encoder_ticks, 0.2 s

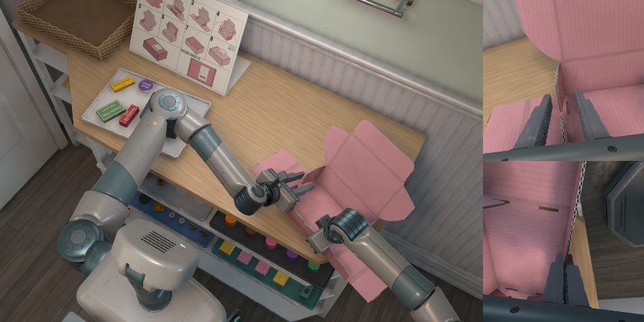R joints 89 57 -83 133 -90 77 5, 484 -194 902, 15 28 -95, -94 34 -5, 3. L joints 93 14 -104 122 -154 82 -80, 628 -84 912, 80 -30 -53, -35 -94 0, 39. Torso joints 599. Base. Camera -110 -291 2224, 45 27 -85, 54 -84 2
3065,2702,1104,3560,1019,2922,2110,3,3101,2210,865,3438,293,2977,1137,39,599,0,0,2048

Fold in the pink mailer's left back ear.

3052,2703,1097,3558,1008,2914,2107,0,3101,2209,866,3436,294,2975,1136,36,598,0,0,2048
